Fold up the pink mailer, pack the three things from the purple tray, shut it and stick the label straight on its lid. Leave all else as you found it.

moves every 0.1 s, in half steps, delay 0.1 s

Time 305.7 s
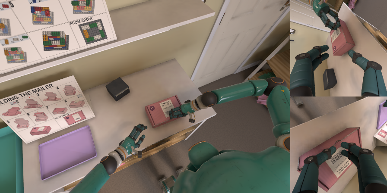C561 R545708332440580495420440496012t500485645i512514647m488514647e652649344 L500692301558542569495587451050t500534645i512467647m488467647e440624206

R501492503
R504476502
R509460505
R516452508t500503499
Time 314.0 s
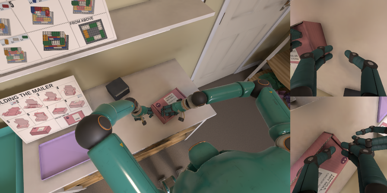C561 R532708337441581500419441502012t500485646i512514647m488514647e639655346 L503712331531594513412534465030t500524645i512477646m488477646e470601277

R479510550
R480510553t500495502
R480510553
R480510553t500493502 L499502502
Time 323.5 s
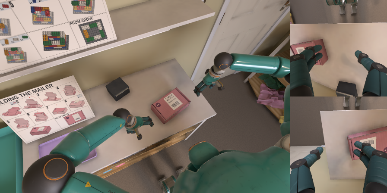C561 R588683362500600499409499458079t500451646i512547647m488547647e659623343 L498695309531594512412534465084t500551645i512450646m488450646e454592250

hold
hold
hold
hold
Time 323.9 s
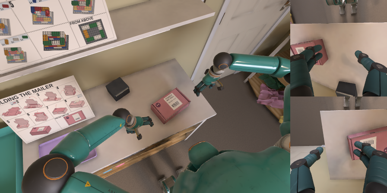C561 R588683362500600499409500458079t500451646i512547647m488547647e659623343 L498695309531594512412533465084t500551645i512450646m488450646e454592250

hold
hold
hold
hold
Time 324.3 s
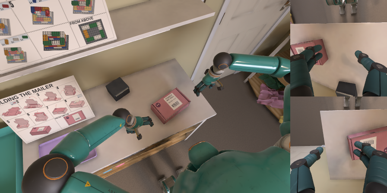C561 R588683362500600499409500458079t500451646i512547647m488547647e659623343 L498695309531594512412533465084t500551645i512450646m488450646e454592250

done
